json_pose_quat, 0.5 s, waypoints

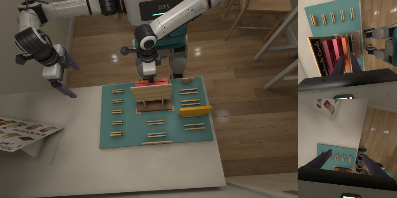R 373 -429 263, 0 0 -100, -100 6 0, 128. L 393 -95 206, 7 0 -100, -100 5 -7, 23. Base. Camera 761 -97 888, -38 -3 -93, 12 99 -8
{"right": {"position": [0.373, -0.429, 0.263], "rotation": [0.000, 0.687, -0.727, -0.003], "gripper": 0.128}, "left": {"position": [0.393, -0.095, 0.206], "rotation": [0.025, -0.688, 0.725, -0.026], "gripper": 0.023}, "base": [0.000, 0.000, 0.000]}

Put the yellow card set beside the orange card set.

{"left": {"position": [0.391, -0.095, 0.225], "rotation": [0.026, -0.688, 0.725, -0.025], "gripper": 0.019}}
